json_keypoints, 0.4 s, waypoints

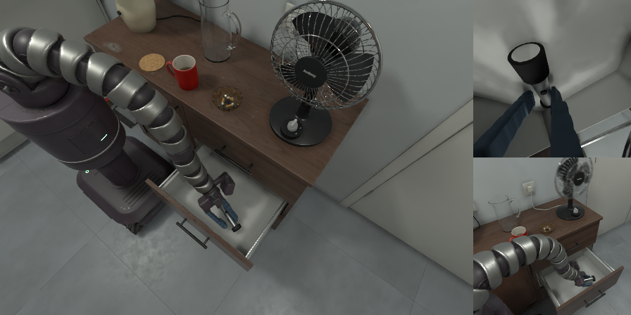R 688 146 30, 64 0 -76, 30 92 25, 42. Camera 852 -67 1109, -28 38 -88, 80 61 1
{"arm": {"points": [611.0, 146.3, 121.6, 678.9, 117.6, 22.0, 697.7, 174.5, 37.6]}}

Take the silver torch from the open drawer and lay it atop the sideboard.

{"arm": {"points": [610.8, 145.3, 121.2, 682.3, 127.6, 24.7, 693.9, 162.3, 34.2]}}
